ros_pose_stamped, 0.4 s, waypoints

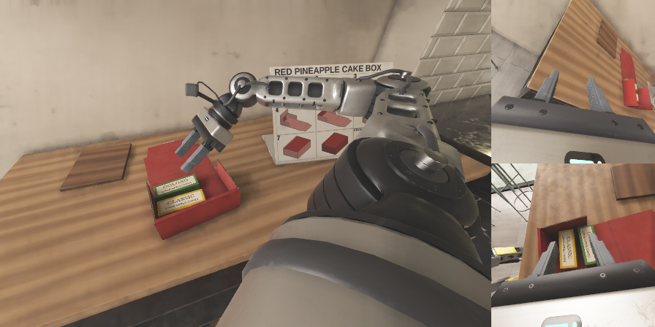R 400 -295 989, 39 66 -64, 86 -51 -1, 56. L 547 220 996, 53 -62 -57, -47 -78 41, 50. Base. Head -57 39. Camera 86 -72 1265, 42 -65 -63, -84 -54 0
right_pose: {position: {x: 0.4004, y: -0.2952, z: 0.9888}, orientation: {x: -0.789, y: -0.446, z: -0.367, w: 0.211}}
right_gripper: {position: 0.0556}
left_pose: {position: {x: 0.5473, y: 0.2203, z: 0.9964}, orientation: {x: 0.874, y: -0.147, z: 0.355, w: 0.296}}
left_gripper: {position: 0.0500}
base: {forward: 0.0000, left: 0.0000, turn_left: 0.000}
head: {pan: -1.000, tilt: 0.682}

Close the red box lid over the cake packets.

right_pose: {position: {x: 0.4226, y: -0.2612, z: 0.9890}, orientation: {x: -0.770, y: -0.479, z: -0.357, w: 0.225}}
left_pose: {position: {x: 0.5472, y: 0.2205, z: 0.9966}, orientation: {x: 0.875, y: -0.143, z: 0.357, w: 0.294}}
base: {forward: 0.0000, left: 0.0000, turn_left: -0.077}
head: {pan: -0.998, tilt: 0.682}
